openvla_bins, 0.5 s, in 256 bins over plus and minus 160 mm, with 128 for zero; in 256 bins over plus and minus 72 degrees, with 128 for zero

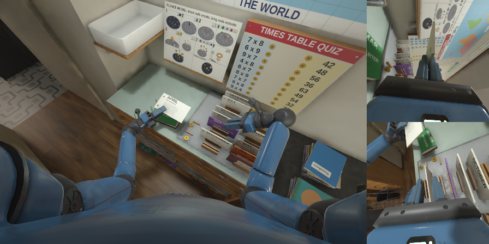R 218 11 720, -70 11 71, 54 -56 62, 24. L -105 -69 818, 83 -55 6, -12 -27 -96, 9. Base. Camera 821, 0 -52 -85

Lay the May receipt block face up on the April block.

188 175 151 140 144 115 66 91 118 163 102 113 121 1 128 128 128
